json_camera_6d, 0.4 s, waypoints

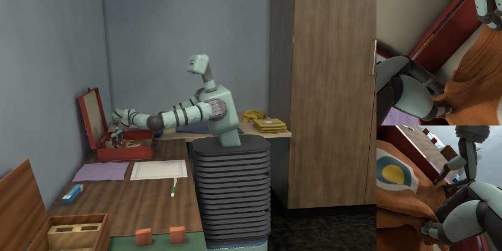R -421 97 2078, 6 99 -8, 5 -8 -100, 1, tips 20 27 105, 18 43 106, 4 38 105. L -407 125 1962, 11 97 23, 99 -12 4, 2, tips 9 -26 105, 18 -40 105, 3 -41 107. Base. Camera 625, -3 -97 -23
{"right": {"position": [-0.421, 0.097, 2.078], "rotation": [0.997, -0.056, 0.050, 0.045, -0.084, -0.995], "gripper": 0.001, "thumb": [0.020, 0.027, 0.105], "index": [0.018, 0.043, 0.106], "middle": [0.004, 0.038, 0.105]}, "left": {"position": [-0.407, 0.125, 1.962], "rotation": [-0.064, -0.223, 0.973, 0.992, -0.119, 0.038], "gripper": 0.002, "thumb": [0.009, -0.026, 0.105], "index": [0.018, -0.040, 0.105], "middle": [0.003, -0.041, 0.107]}, "base": [0.000, 0.000, 0.000]}

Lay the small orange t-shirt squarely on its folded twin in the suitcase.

{"right": {"position": [-0.436, 0.116, 2.082], "rotation": [0.998, -0.049, 0.047, 0.043, -0.080, -0.996], "gripper": 0.000, "thumb": [0.017, 0.062, 0.087], "index": [0.015, 0.018, 0.092], "middle": [0.005, 0.029, 0.099]}, "left": {"position": [-0.421, 0.144, 1.965], "rotation": [-0.065, -0.226, 0.972, 0.978, -0.206, 0.018], "gripper": 0.000, "thumb": [0.017, -0.064, 0.086], "index": [0.015, -0.019, 0.092], "middle": [0.005, -0.026, 0.098]}, "base": [0.000, 0.000, 0.000]}
